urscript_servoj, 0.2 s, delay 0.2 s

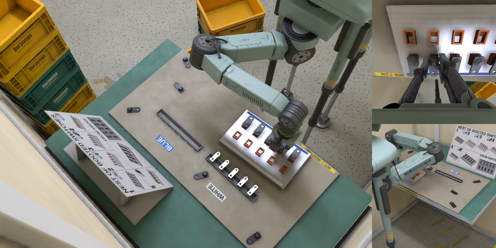R joints 37 106 -76 129 -69 90 93, 529 182 62, 0 0 -100, 2 -100 0, 22. Torso joints 617. Base. Camera 1084 375 1376, -27 -35 -90, -68 73 -8
servoj([0.6443, 1.8571, -1.3320, 2.2477, -1.1982, 1.5731, 1.6216])
rq_move(208)
set_torso([0.617])
set_base([0.000, 0.000, 0.0000])

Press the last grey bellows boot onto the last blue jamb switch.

servoj([0.6451, 1.8506, -1.3445, 2.2538, -1.2109, 1.5662, 1.6144])
rq_move(229)
